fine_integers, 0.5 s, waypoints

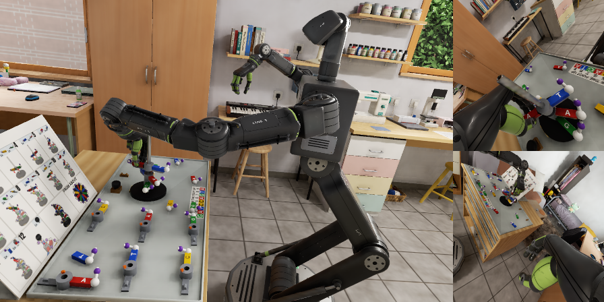R 359 -334 308, 0 0 -100, 71 70 0, 32, tips 15 23 124, 24 70 126, 6 70 125, -10 40 66, -21 39 60. L 592 240 118, 0 0 -100, 4 100 0, 10, tips 14 -32 125, 23 -58 125, 6 -58 125, -10 -43 56, -22 -41 51. Base. Camera 155 1055 547, 16 -91 -37, -97 -22 11
35945,-33355,30761,-12075,-28973,67,3157,1465,2347,12410,2387,6986,12561,607,7021,12495,-955,4022,6581,-2138,3911,5957,59152,23956,11787,659,31409,-50,1045,1426,-3234,12465,2306,-5776,12490,616,-5782,12509,-997,-4341,5566,-2188,-4148,5108,0,0,0

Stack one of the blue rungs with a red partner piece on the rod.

35913,-33380,30760,-12079,-28983,64,3191,1458,2342,12413,2393,7072,12573,605,7017,12491,-959,4032,6536,-2108,3925,5924,59116,23939,10271,776,31791,-39,0,1825,-5434,11765,2122,-4606,12030,520,-4729,12005,-1028,-4283,5568,-2147,-4148,5104,-2,1,-1
